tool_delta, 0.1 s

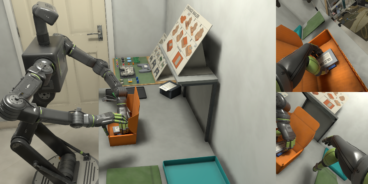R -126 886 1123, 48 85 21, 78 -52 34, 96, tips 15 -10 124, 21 104 125, 4 104 125, -13 105 122, -28 103 103. L -113 1052 1314, -1 100 0, -18 0 98, 53, tips 15 -12 124, 21 -79 125, 4 -80 125, -12 -79 122, -28 -75 109. Base. Camera 1850, -1 52 86, 100 1 0

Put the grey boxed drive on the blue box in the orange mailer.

R500500500500500500500t500501500i500500500m500500500r500500500l500500500 L501500504500500500485t500479497i500513498m501506499r500504500l500500500 B500500500
